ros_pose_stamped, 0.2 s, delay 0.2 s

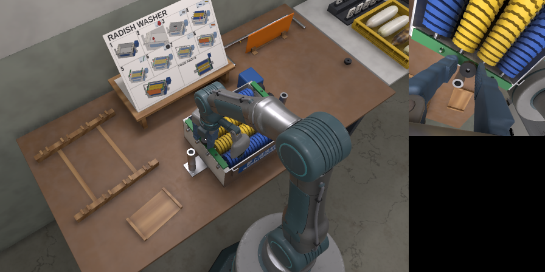R 443 65 149, 1 1 -100, -91 -41 -1, 39. Base. Camera -78 342 1172, 46 -23 -86, -44 -90 0
pose: {position: {x: 0.4428, y: 0.0650, z: 0.1493}, orientation: {x: -0.839, y: 0.544, z: -0.002, w: 0.006}}
gripper: {position: 0.0389}
base: {forward: 0.0000, left: 0.0000, turn_left: 0.000}

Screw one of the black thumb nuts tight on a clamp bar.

pose: {position: {x: 0.4522, y: 0.0572, z: 0.1487}, orientation: {x: -0.984, y: 0.180, z: -0.001, w: 0.007}}
base: {forward: 0.0000, left: -0.0002, turn_left: 0.000}
